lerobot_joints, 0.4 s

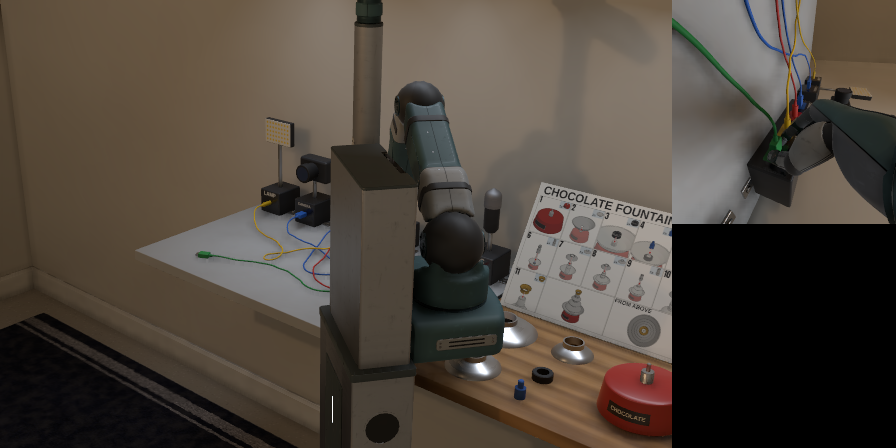R joints -86 51 102 -30 -62, 130 657 42, 57 48 -67, -65 76 -2, 5, tips 18 33 123, 16 61 126, 7 45 63. Torso joints 602. Base. Camera -490 -1431 946, 21 91 -37, 97 -22 1
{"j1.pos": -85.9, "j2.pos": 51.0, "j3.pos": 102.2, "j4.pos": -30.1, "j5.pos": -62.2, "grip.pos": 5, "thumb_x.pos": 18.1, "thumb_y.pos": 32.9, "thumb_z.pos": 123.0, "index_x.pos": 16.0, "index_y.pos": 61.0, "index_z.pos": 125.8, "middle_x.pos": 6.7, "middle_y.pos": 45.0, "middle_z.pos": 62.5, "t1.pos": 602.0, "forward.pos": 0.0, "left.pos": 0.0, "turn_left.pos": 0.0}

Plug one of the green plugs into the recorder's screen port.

{"j1.pos": -86.0, "j2.pos": 51.0, "j3.pos": 102.6, "j4.pos": -30.4, "j5.pos": -62.1, "grip.pos": 6, "thumb_x.pos": 17.9, "thumb_y.pos": 30.4, "thumb_z.pos": 123.3, "index_x.pos": 15.9, "index_y.pos": 62.9, "index_z.pos": 125.8, "middle_x.pos": 6.7, "middle_y.pos": 45.1, "middle_z.pos": 62.5, "t1.pos": 601.9, "forward.pos": 0.0, "left.pos": 0.0, "turn_left.pos": 0.0}
